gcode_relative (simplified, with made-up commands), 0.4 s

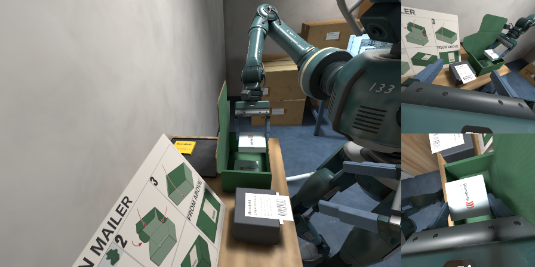R 367 -113 938, 18 48 -86, 93 -37 -1, 86. L 354 238 1047, 53 -79 -31, -83 -56 1, 110. Base. Camera 609 452 1334, -10 -85 -52, -98 18 -11

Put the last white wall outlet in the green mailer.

T1 G91 G1 X1.8 Y2.3 Z-1.4 A0.1 B0.3 C-0.1 S82.7
